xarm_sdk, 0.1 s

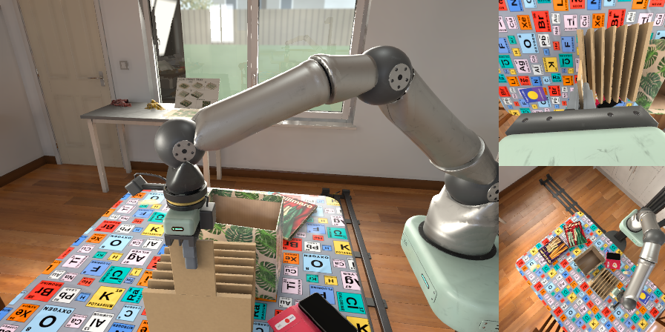R 626 275 314, -1 0 -100, 7 -100 0, 5. Base. Camera 462 686 691, 13 -90 -40, -99 -15 0
arm.set_servo_cartesian([625.9, 275.5, 314.4, -179.8, 0.4, 4.2])
arm.set_gripper_position(38)
base.move(0.0, 0.0, 0.0)

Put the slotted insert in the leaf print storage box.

arm.set_servo_cartesian([622.7, 282.5, 361.4, -180.5, 0.4, 2.7])
arm.set_gripper_position(0)
